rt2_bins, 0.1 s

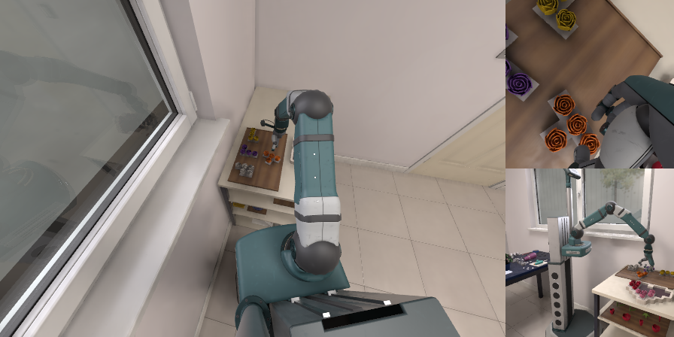R 596 -39 85, -55 24 -80, 73 -32 -60, 24, tips 17 20 106, 17 74 107, 7 44 74. Base. Camera 11 163 805, 56 -8 -83, -15 -99 0

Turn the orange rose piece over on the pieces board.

0 128 129 128 128 128 128 192 128 128 128 128 128 128 128 128 128 128 128 128
